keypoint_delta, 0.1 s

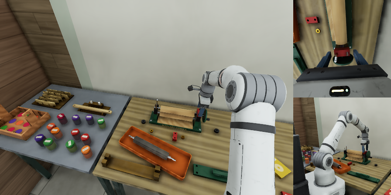R 327 581 589, 0 100 0, 24 1 97, 72. Camera 728, 0 63 77, 100 0 0

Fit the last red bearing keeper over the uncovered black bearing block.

R487470491500500500500500500
